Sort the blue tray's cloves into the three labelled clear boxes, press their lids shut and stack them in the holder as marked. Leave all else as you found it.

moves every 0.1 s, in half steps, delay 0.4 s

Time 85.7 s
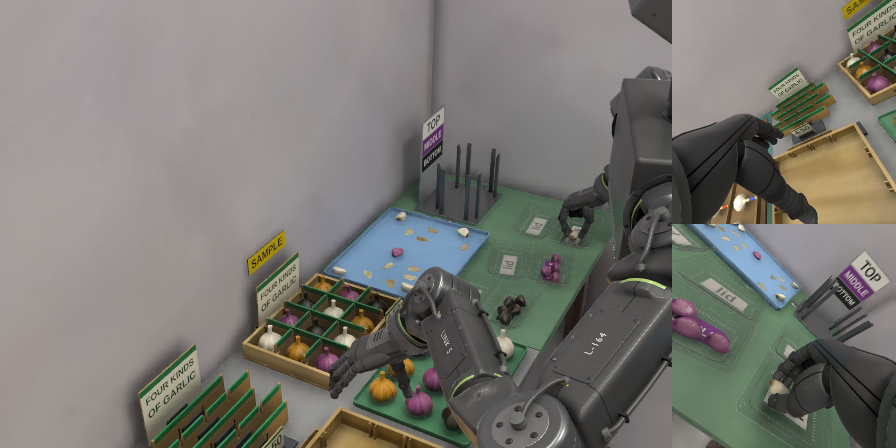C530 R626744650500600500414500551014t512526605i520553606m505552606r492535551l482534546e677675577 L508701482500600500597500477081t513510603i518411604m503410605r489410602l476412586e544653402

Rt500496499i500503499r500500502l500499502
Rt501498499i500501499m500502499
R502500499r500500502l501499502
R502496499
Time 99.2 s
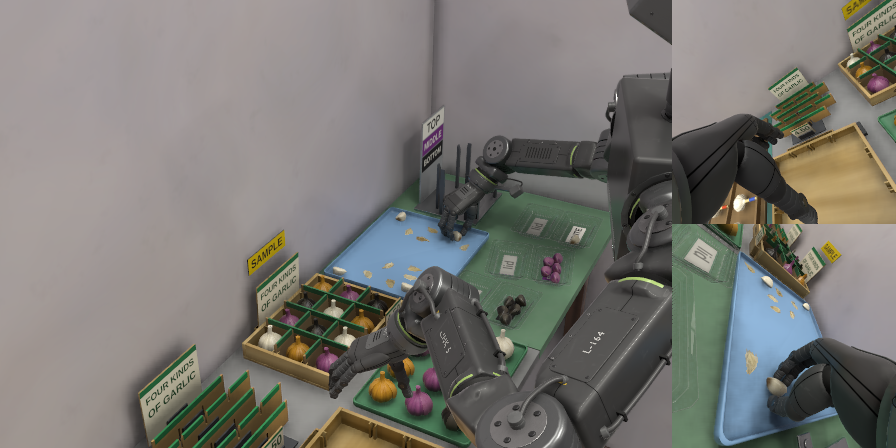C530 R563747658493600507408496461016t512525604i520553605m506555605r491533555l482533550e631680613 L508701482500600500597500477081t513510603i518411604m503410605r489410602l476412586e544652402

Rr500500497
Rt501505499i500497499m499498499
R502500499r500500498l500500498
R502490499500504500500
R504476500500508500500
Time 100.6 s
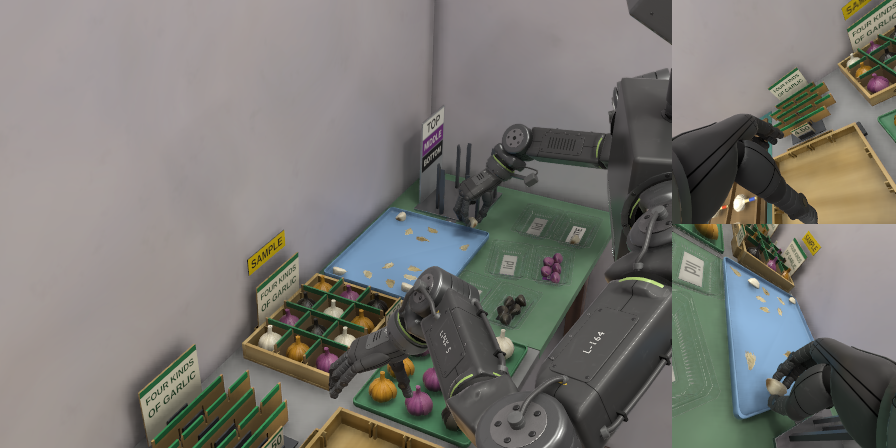C530 R574739659495600506402496479014t512525604i520551605m505553605r492534551l482534546e646677611 L508701482500600500597500477081t513510603i518411604m503410605r489410602l476412586e544653402

R627500513497534497500
R626498514497534497500
R625500512497534497500
R622502511497534497500t500505499r500501499
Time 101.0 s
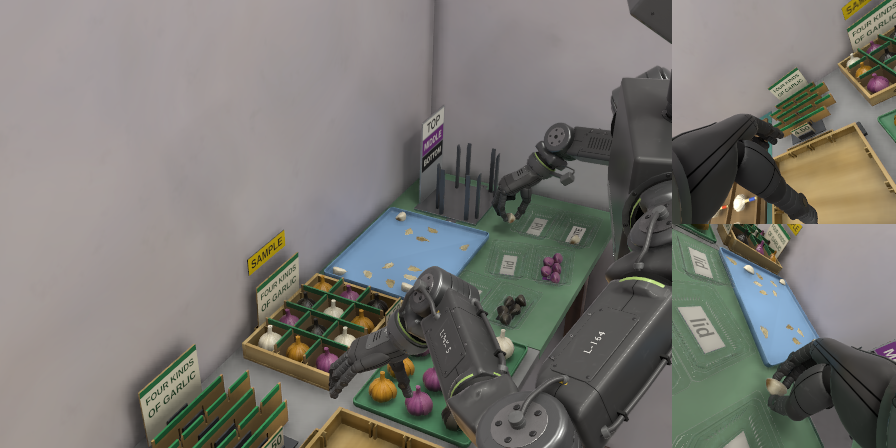C530 R595738661497600504400497501014t512525604i520551605m505552605r492534551l482534546e660675603 L508701482500600500597500477081t513510603i518411604m503410605r489410602l476412586e544653402

R614508512497534497500
R586524509497530499500
R557538506497526499500t500504499i499498500m500499500
R529544501499520498500t500501500i500499500
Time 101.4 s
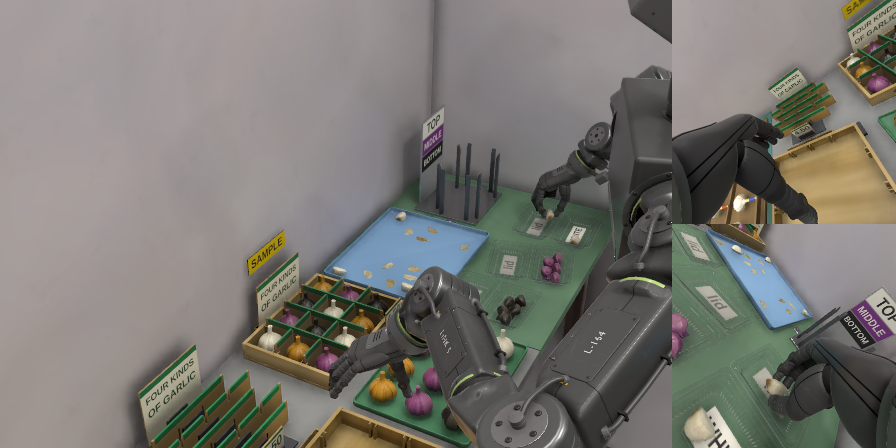C530 R617738664498600502402498521014t512525604i520551605m505552605r492534551l482534546e669673596 L508701482500600500597500477081t513510603i518411604m503410605r489410602l476412586e544653402

R511538500499516498500t500499500i500501500m500501500
R502524499t500498500m500501500
Rt500498500i500502500m500502500
Rt500497500i500503500m500503500
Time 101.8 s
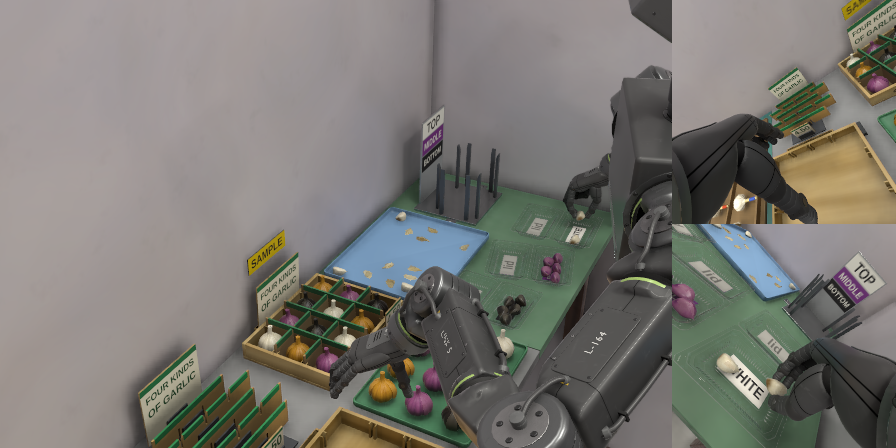C530 R634742665499600500408499539014t512525604i520552605m505553605r492535550l482534546e672673591 L508701482500600500597500477081t513510603i518411604m503410605r489410602l476412586e544653402

Ri500504500r500499501
Rt501498500i500504500m500502500r500500502l500500501
hold
R502486499502496499500m500501500r500500502l500500501
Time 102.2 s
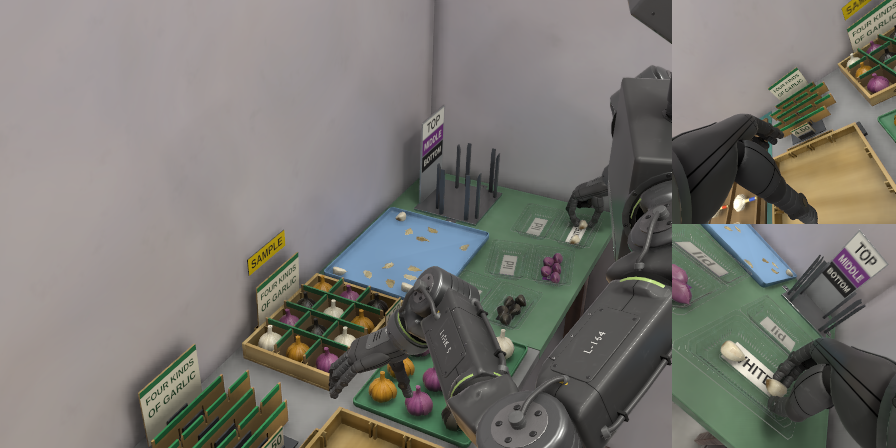C530 R635747666500600500411500546017t512524604i520553605m505554605r492535550l482534546e670676590 L508701482500600500597500477081t513510603i518411604m503410605r489410602l476412586e544653402

R497470497502492499500t500498500i500502500m500503500l500500501
R472454490503484501500t500494500i500506500m500507500r500500502l500500501e519476503
R442450481504478500500r500500502l500500501
R410462473505474502500l500500501
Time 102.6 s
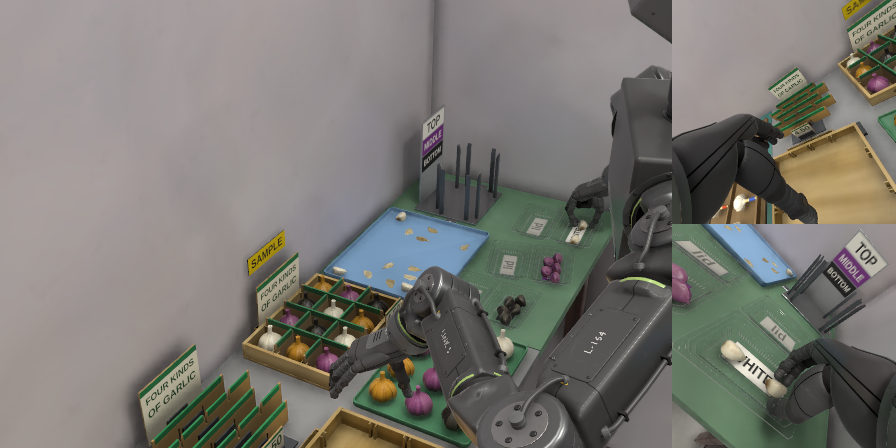C530 R635747666500600500411500546023t512521604i520557606m505557605r492535552l482534547e670676590 L508701482500600500597500477081t513510603i518411604m503410605r489410602l476412586e544653402

R386480466505474502500r500499502l501499502
R373494463503476503500l501499502
R369498462503476503500l501500501
R367498463503476503500l500500501
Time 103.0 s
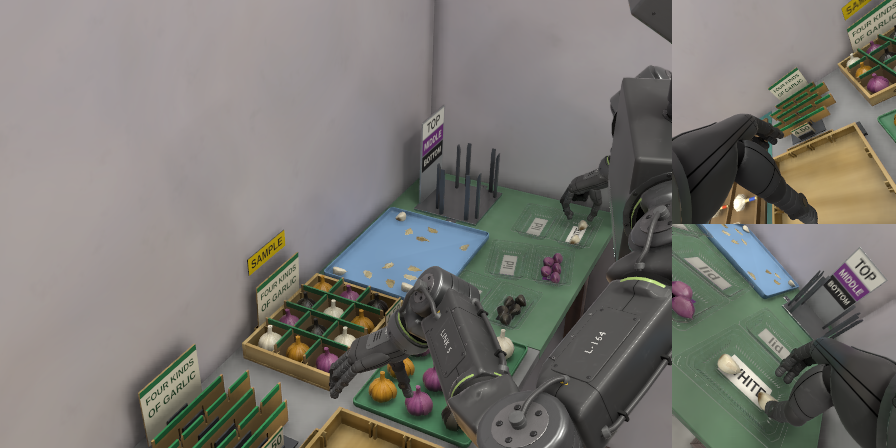C530 R631741665500600502408500539032t512517604i520562606m505562605r492535554l481534548e673672591 L508701482500600500597500477081t513510603i518411604m503410605r489410602l476412586e544653402

R368498461505474502500
R368498461505474502500
R370498460505476502500
R369496462503476503500
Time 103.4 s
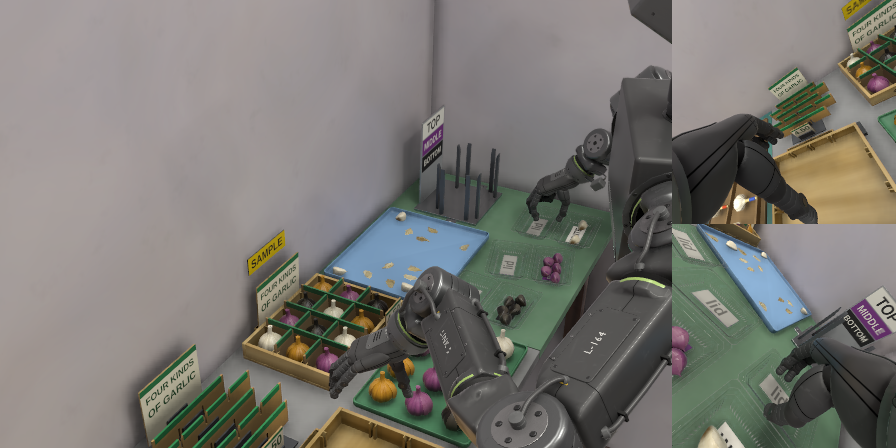C530 R610739659499600504403498524035t512515604i520563606m505564605r492534556l482533550e670673594 L508701482500600500597500477081t513510603i518411604m503410605r489410602l476412586e544653402

R369496462503476503500
R369496462503474503500
R371498462505474502500
R371498462505474502500
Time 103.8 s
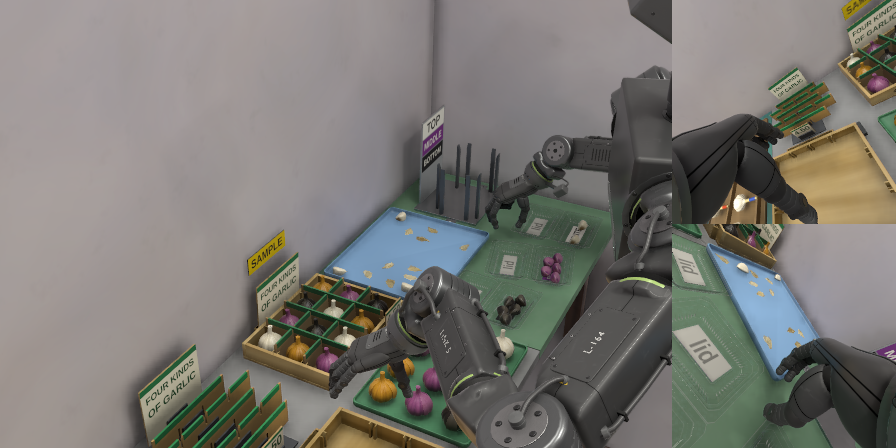C530 R586739652498600507400497509036t512515604i520563606m505564605r492534556l482533550e662676600 L508701482500600500597500477081t513510603i518411604m503410605r489410602l476412586e544653402

R371498462505476502500
R369498462503476503500
R368496461503476503500
R368496461503474503500
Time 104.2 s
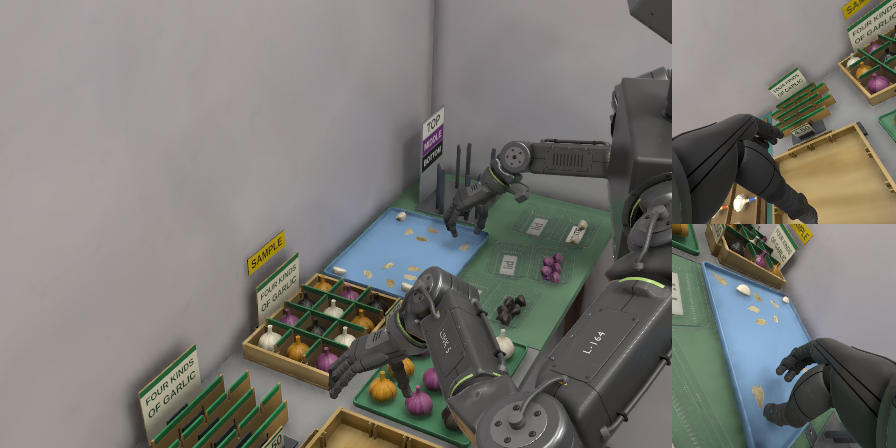C530 R563739646496599509400496494036t512515604i520563606m505564605r492534556l482533550e648679607 L507701483500600500597500477081t513510603i518411604m503410605r489410602l476412586e544653402

R368496461505474502500
R368498461505474502500
R371498462505476502500
R378498463505478502500
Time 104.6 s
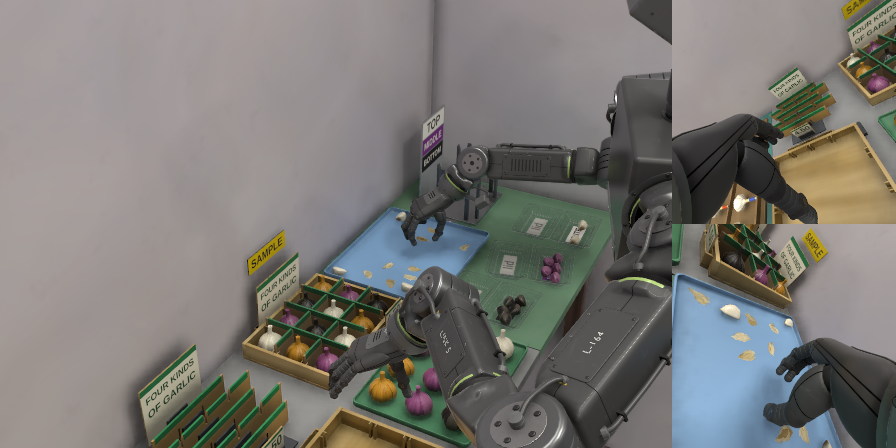C530 R540739640494599511402496479036t512515604i520563606m505564605r492534556l482533550e630683611 L507701482500600500597500477081t513510603i518411604m503410605r489410602l476412586e544653402

R390498466503480503500
R414498471503484503500
R441498479503488503500
R469498487
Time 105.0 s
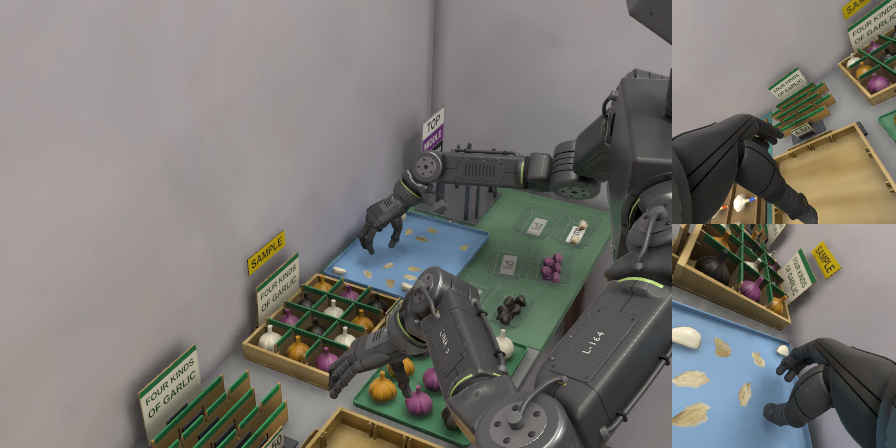C530 R516739634491599512407496464036t512515604i520563606m505564605r492534556l482533550e608684609 L507701482500600500597500477081t513510603i518411604m503410605r489410602l476412586e544653402

hold
hold
hold
hold
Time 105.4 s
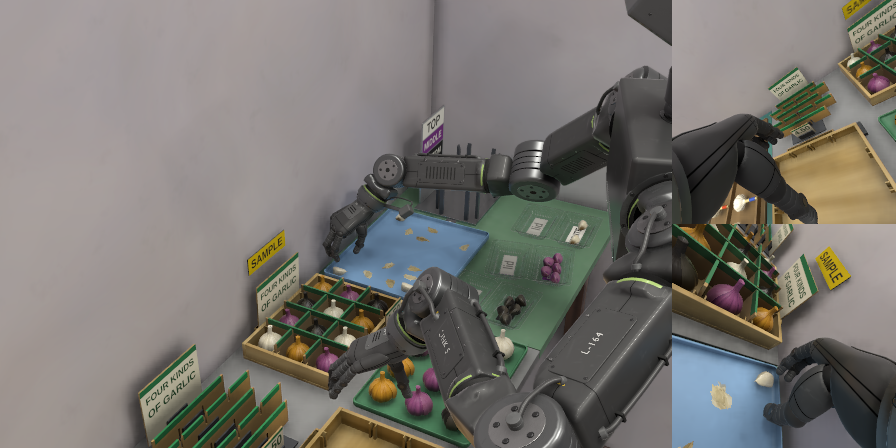C530 R500739629489598513411496454036t512515604i520563606m505564605r492534556l482533550e590681605 L507702482500600500597500477081t513510603i518411604m503410605r489410602l476412586e544652402

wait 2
R504498500
hold
R503498501
hold
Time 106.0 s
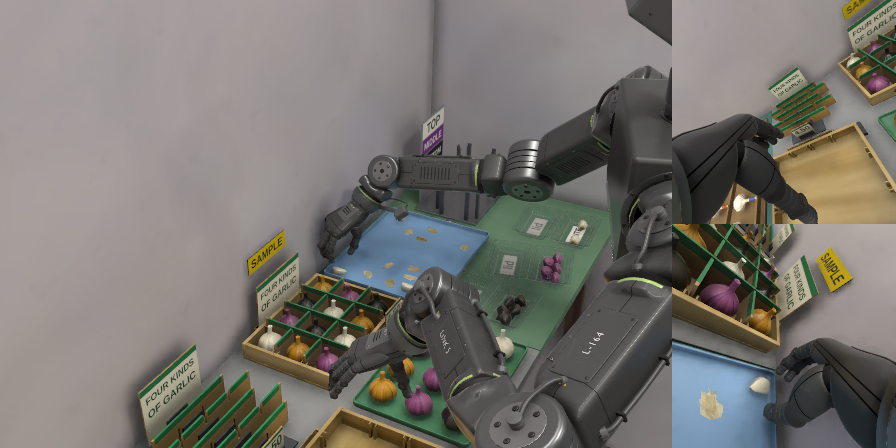C530 R498739628488598514412496453036t512515604i520563606m505564605r492534556l482533550e588681604 L507702482500600500597500477081t513510603i518411604m503410605r489410602l476412586e544652402

hold
hold
R503502497492504497500t500502500i499498500m500499500
R502506495484510494500t501505499i499496499m500498499r500500498l501500498
R503510492476516491500t500502500i500498500m500499500r500500499l501500500
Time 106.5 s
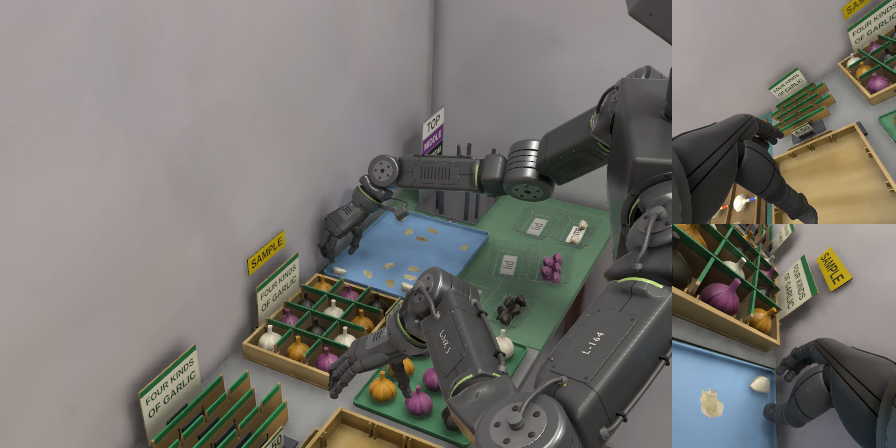C530 R498739629488598514412496453036t512515604i520563606m505564605r492534556l482533550e588681604 L507701482500600500597500477081t513510603i518411604m503410605r489410602l476412586e544652402

R501514493476518489500m500499500r500501500
R501518493481514491500r500500501l500500501
R501518493489508494500t500499500
R506516498
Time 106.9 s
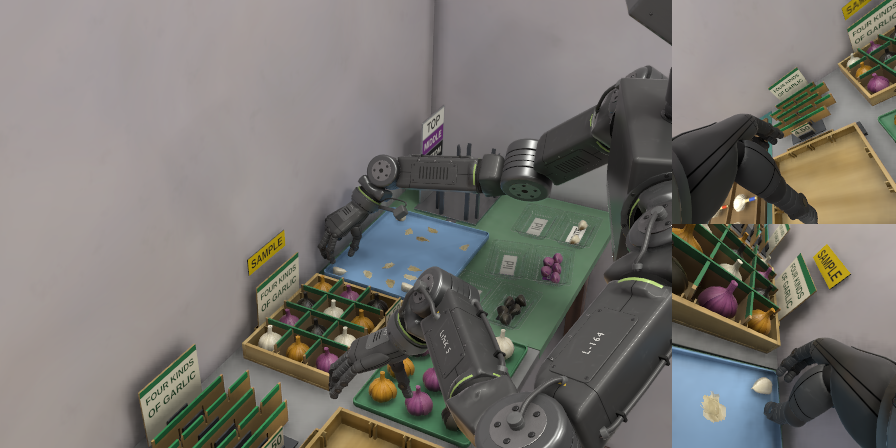C530 R498740628491599509410495457031t513518604i520561605m505562605r492534555l482533549e586680604 L508701482500600500597500477081t513510603i518411604m503410605r489410602l476412586e544652402

R509512501
R514506503
R517502504
R519498505
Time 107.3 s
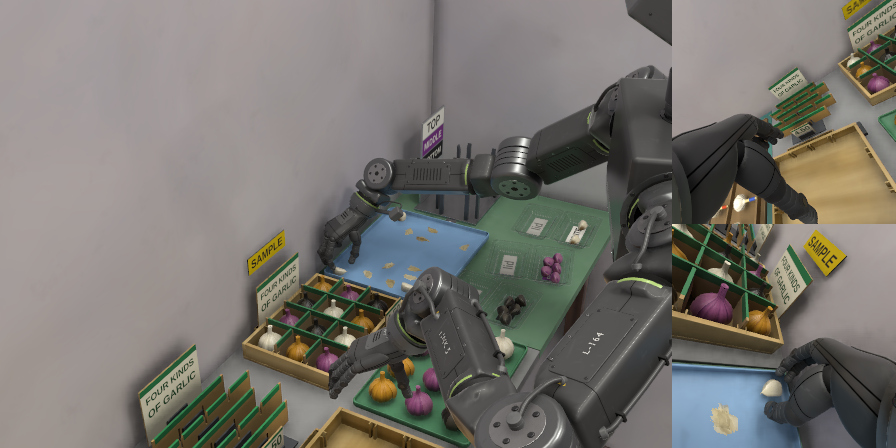C530 R498743627496600498407496464032t513517604i520561606m505562605r492534556l482533550e582678603 L507702482500600500597500477081t513510603i518411604m503410605r489410602l476412586e544652402

R525498507
R527498508
R527498508
R525496507
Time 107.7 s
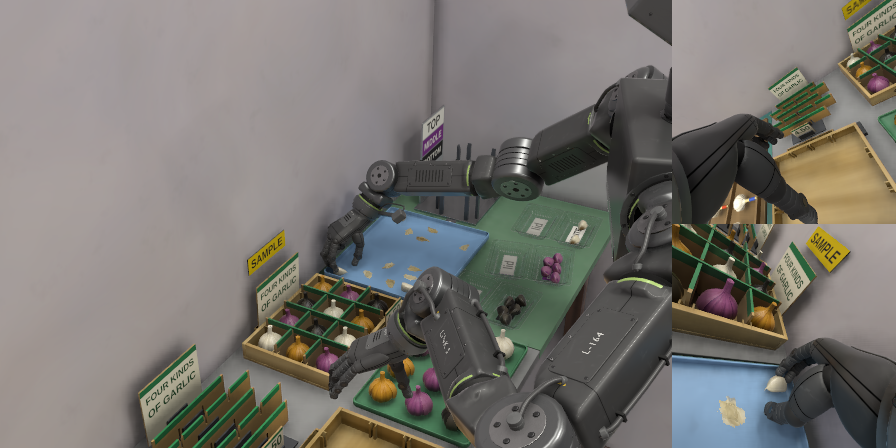C530 R500745627496600498407496464032t513517604i520561606m505562605r492534556l482533550e582679602 L507701482500600500597500477081t513510603i518411604m503410605r489410602l476412586e544652402

R522490506t500498500i500502500m500502500
R509478505503494503500
R497470503509488505500
R489470505511482506500
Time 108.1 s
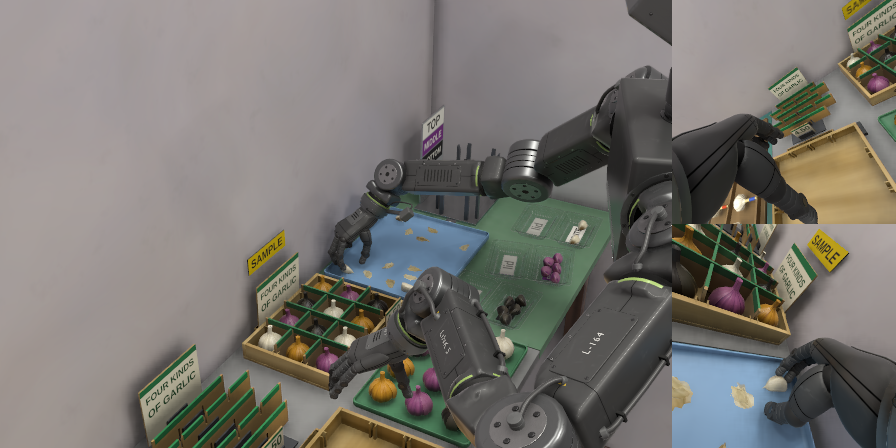C530 R504745629496600498407496464032t513517604i520561606m505562605r492534556l482533550e587681604 L508701482500600500597500477081t513510603i518411604m503410605r489410602l476412586e544652402

R486476504513482505500
R492486501509486505500
R496494502505492502500
R500496500
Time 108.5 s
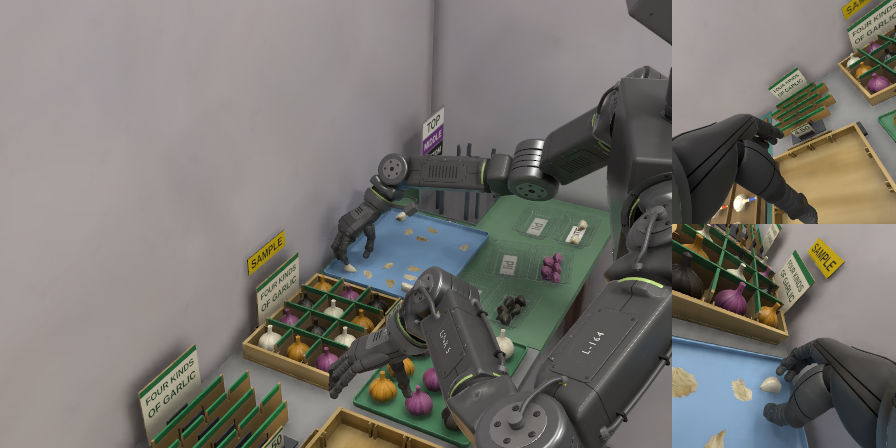C530 R505741630495600501408495460036t512515604i520563606m505564605r492534556l482533550e590681605 L508701482500600500597500477081t513510603i518411604m503410605r489410602l476412586e544652402

R502498499
hold
R501500497t500503500i500496500m500498500
R497506493t500505500i500495500m500495500
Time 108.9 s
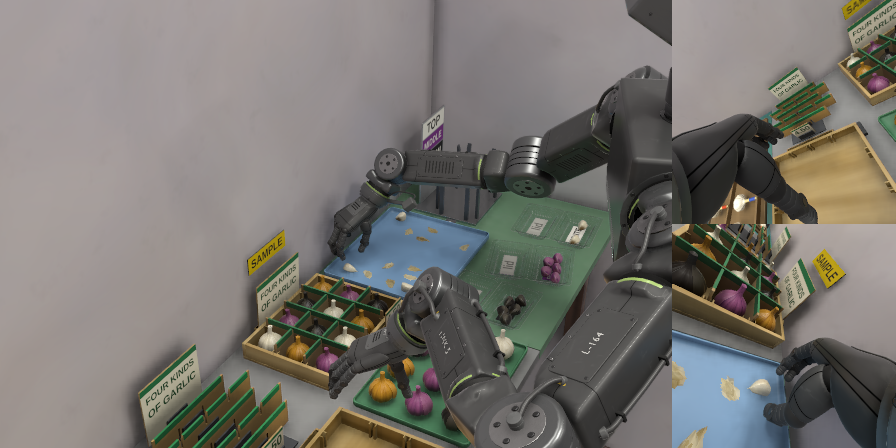C530 R503739631492600505412496453036t512515604i520563606m505564605r492534556l482533550e589680606 L507702482500600500597500477081t513510603i518411604m503410605r489410602l476412586e544652402

R492516486
R488526483t500501500m501500500
R488534483t500504499i499497499m500499499r500500498l500500499
R493532488t500501500i500497500m500498500r500501500l500501500
R497526493t500503500i500495500m500496500r500501500l500500501
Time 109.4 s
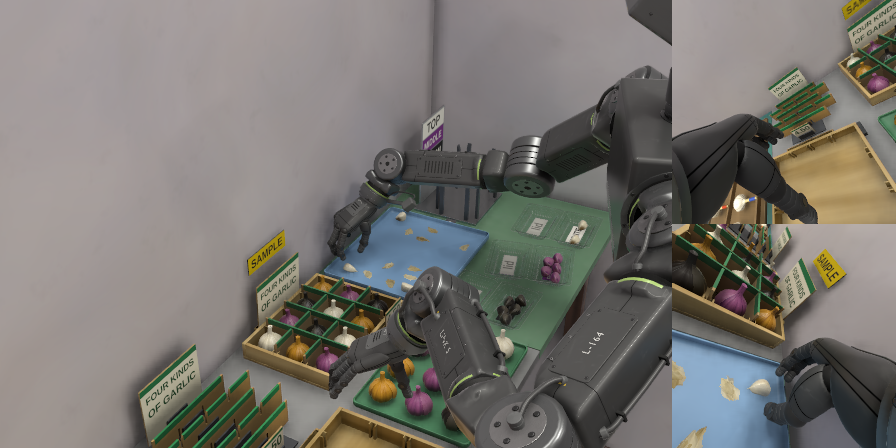C530 R503739630492600506412496453031t513517604i520560606m505562605r492534556l482533550e588680606 L508701482500600500597500477081t513510603i518411604m503410605r489410602l476412586e544652402

R501514497t500503501m500496501r500500501l500500501
R502506499i500495500m500496500
Rt500504500i500494500m500495500
Rt500505500i500494500m500495500
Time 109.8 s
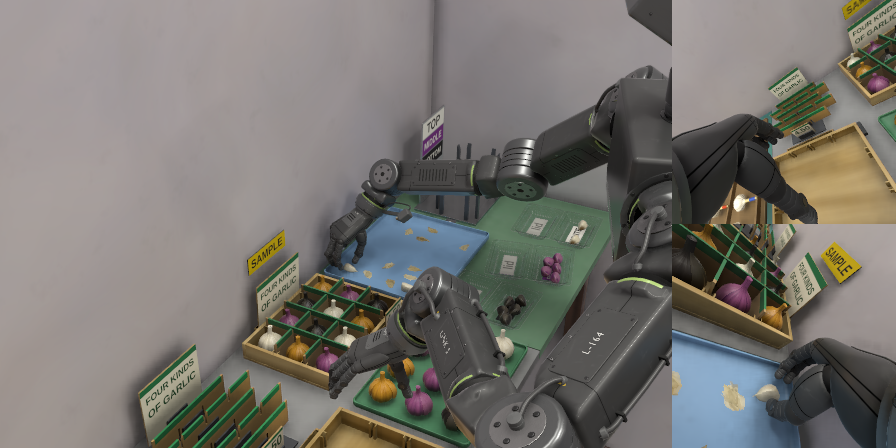C530 R501745628492600505412496453024t513521604i520557605m505560605r492534555l482533550e584680603 L507702482500600500597500477081t513510603i518411604m503410605r489410602l476412586e544652402

Rt500506500i500494500m500495500
Rt500501500i500499500m500495500
Ri499500499m500495500
Rt500500499m500495500
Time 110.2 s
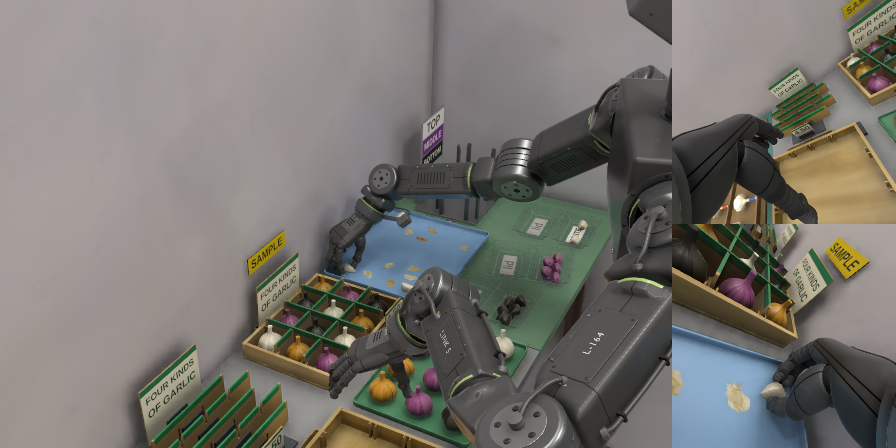C530 R501747628492600506412496453017t513523605i520551606m505555605r492534556l482533551e583679602 L508701482500600500597500477081t513510603i518411604m503410605r489410602l476412586e544652402

Rm500495500
R502500499500502500500t500504499i500497499m500499499
R504488500500506500500t501508499i500496499m500499499r500500498l500500498
R509472501498510501500
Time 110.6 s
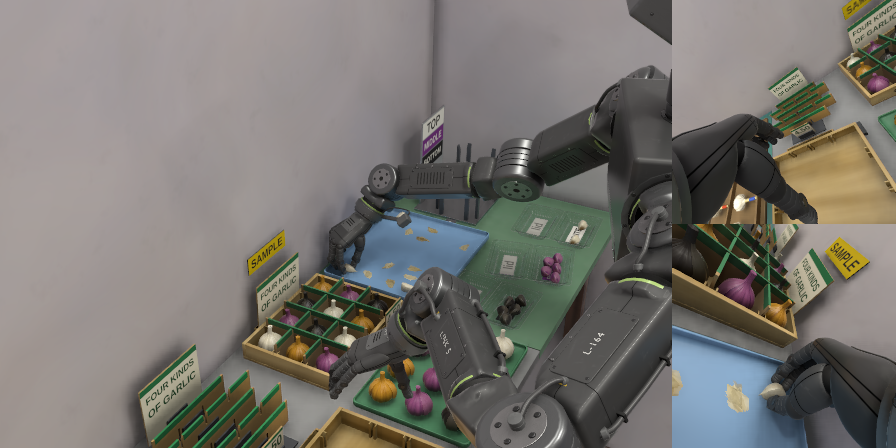C530 R501747628492600506412496453013t512524605i520550606m505548605r492534556l482533551e582679602 L508702482500600500597500477081t513510603i518411604m503410605r489410602l476412586e544653402

R529454507498518501500r500500497
R558448514497524499500m500498499l501500498
R593462519497526499500
R619480523497524499500t500506498i499496499r500500498l501500498
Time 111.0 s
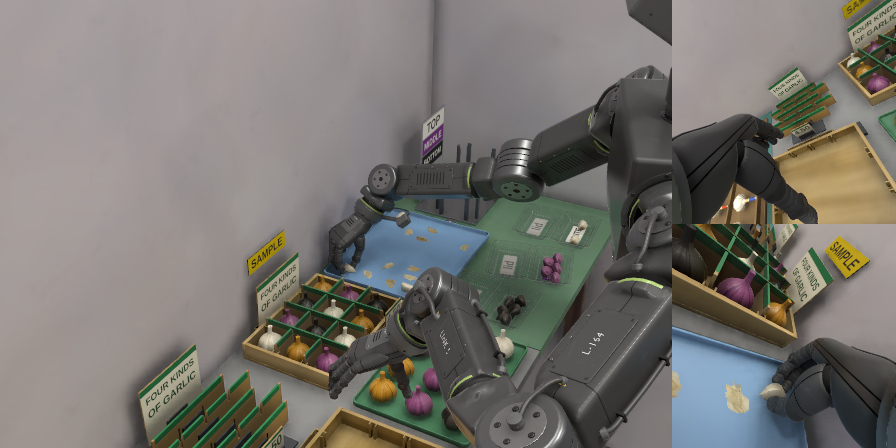C530 R500747628493600506411496454011t513524605i520549605m505547605r492534555l482533550e583680602 L507702482500600500597500477081t513510603i518411604m503410605r489410602l476412586e544653402

R634492528497524499500
R637496531497524499500
R639498530497524499500
R637500531497524499500
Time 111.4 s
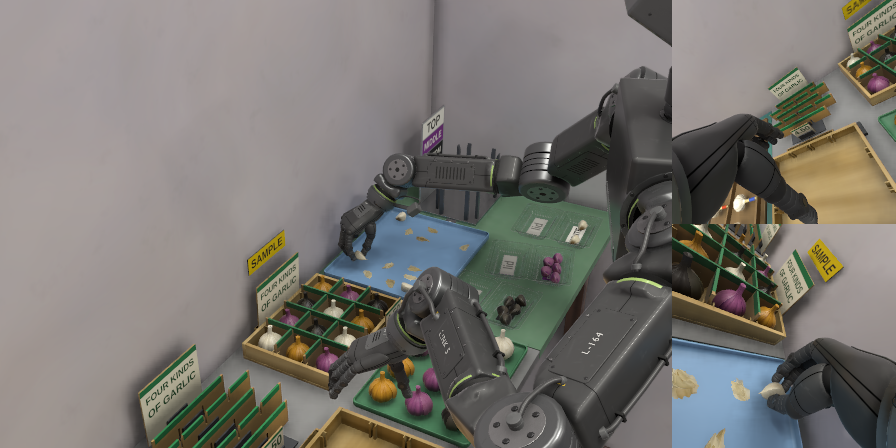C530 R509739630494600506406496466011t513525605i521550606m505547605r492534553l482533548e599684607 L507701482500600500597500477081t513510603i518411604m503410605r489410602l476412586e544652402

R639500530497524499500
R639500530497524497500
R640498532497524497500
R638500533497524497500
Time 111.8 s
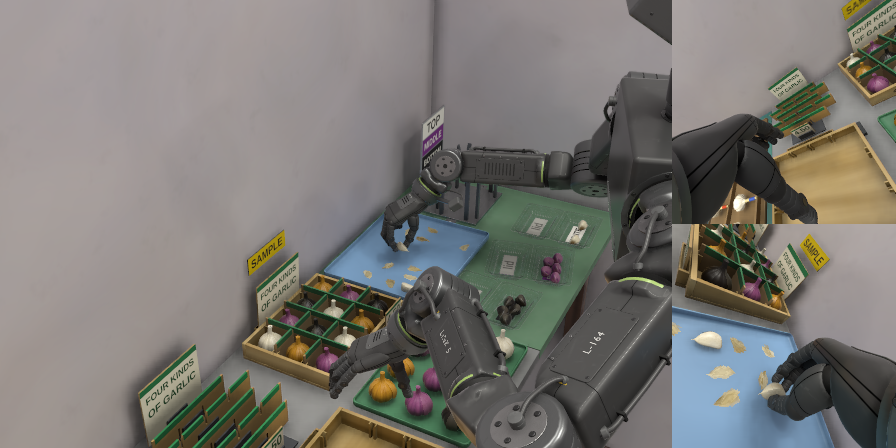C530 R532738635495600505402496480011t512525605i520549606m505547605r492534551l483533546e624684611 L508701482500600500597500477081t513510603i518411604m503410605r489410602l476412586e544652402

R638500533497524499500
R640500532499524498500
R640500532499524498500
R640500532498524496500
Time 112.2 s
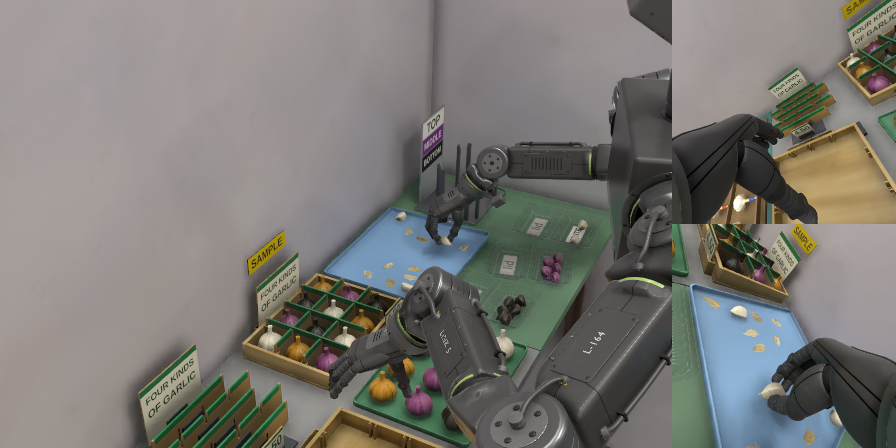C530 R555738640496600504400496494011t512525605i520549606m505547605r492534551l483533546e645679609 L508701482500600500597500477081t513510603i518411604m503410605r489410602l476412586e544652402

R640500532497526497500
R640500532497526497500
R640500532499524498500
R640500532499524498500e539500444
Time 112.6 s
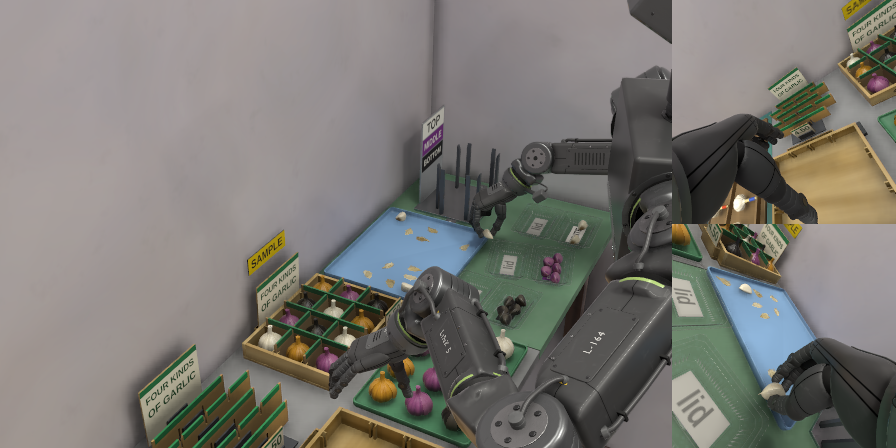C530 R579738645497600503400496509011t512525605i520549606m505547605r492534551l483533546e661675602 L508701482500600500597500477081t513510603i518411604m503410605r489410602l476412586e544653402

R640502532499524498500e528510443
R632504529497524499500e519510453
R607520522497524497500
R578538515497524497500t501504499i499497499r500501499
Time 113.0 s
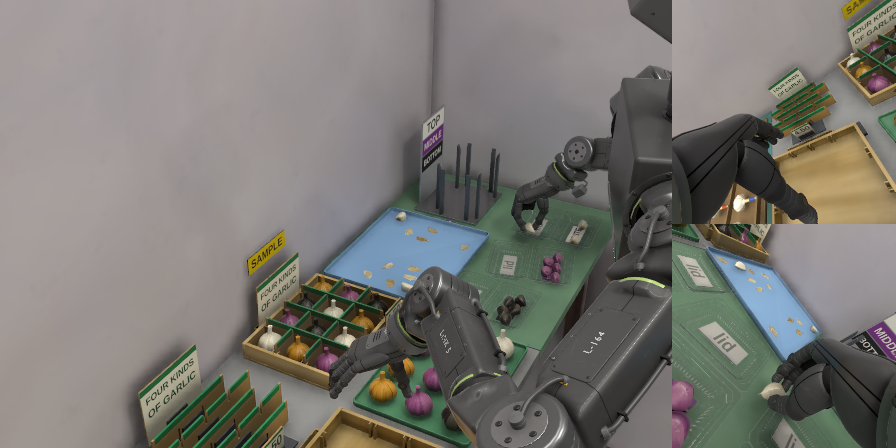C530 R603738651498600502403498523011t512525605i520549606m505547605r492534551l483533546e672671594 L508701482500600500597500477081t513510603i518411604m503410605r489410602l476412586e544653402

R543548508498522496500t500501500i500499500m500499500r500501500
R519544505499516498500t500499500i500501500m500501500r500499500
R504528500t500499500i500502500m500502500r500499500
R502512499502504499500t500498500i500502500m500503500
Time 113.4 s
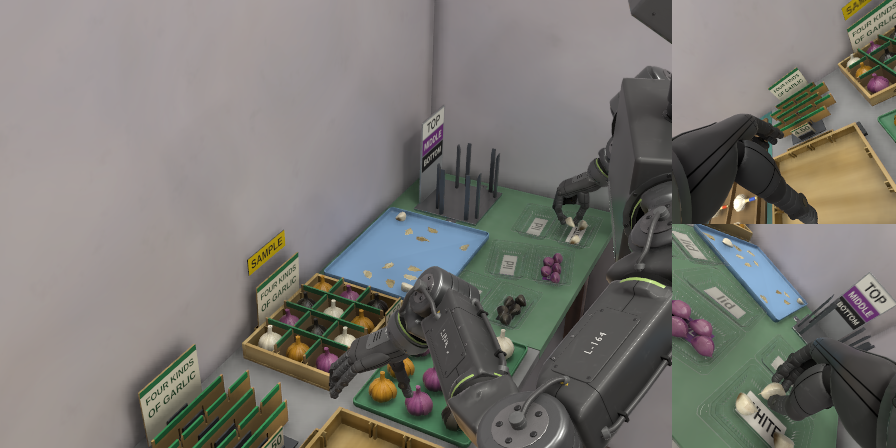C530 R625739656499600501407498537011t512525605i520549606m505547605r492534551l483533546e676672585 L508701482500600500597500477081t513510603i518411604m503410605r489410602l476412586e544653402

Rt500498500i500503500m500503500
Rt500495500i500507500m500507500r500500501l500500501
R501500497500500500500t500497500m500508500r500500502
Rt500499500i500504500m500506500l500500502
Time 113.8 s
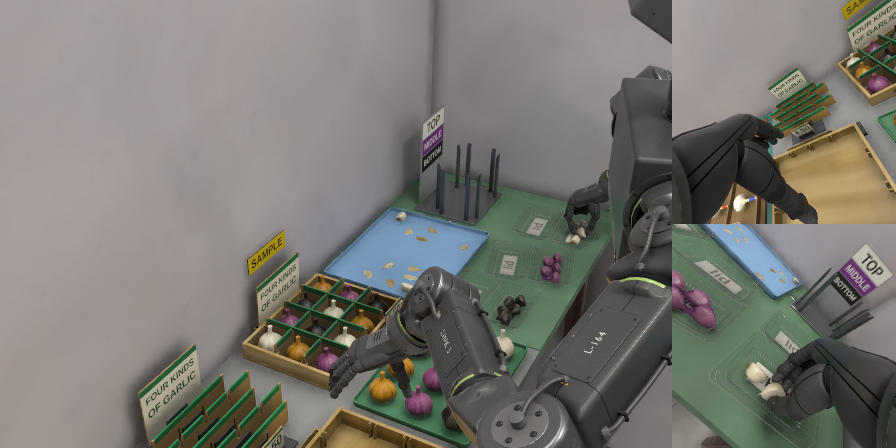C530 R631747657500600499412500547013t512523605i520551606m505548605r492533551l483533546e674675584 L508701482500600500597500477081t513510603i518411604m503410605r489410602l476412586e544653402

R500500500t500501500r500500502l500500502
R500494500
R500482500500502500500r500500502l500500502
R493468499500504500500t500498500i500503500m500503500
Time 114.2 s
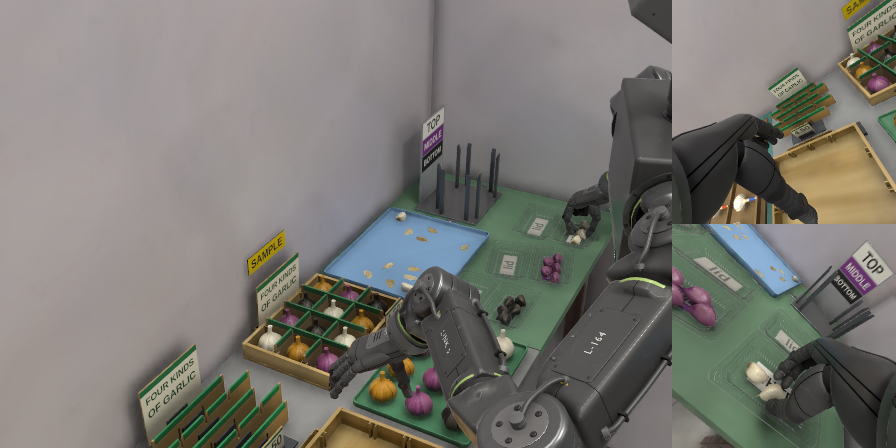C530 R631747657500600500412500547023t512520605i520556606m506554605r492533552l482533547e674676583 L508701482500600500597500477081t513510603i518411604m503410605r489410602l476412586e544653402

R469456498501506502500t500494500i500506500m500506500
R440452497501506502500e499502498
R407466496501506502500e478522505
R387482496501506502500
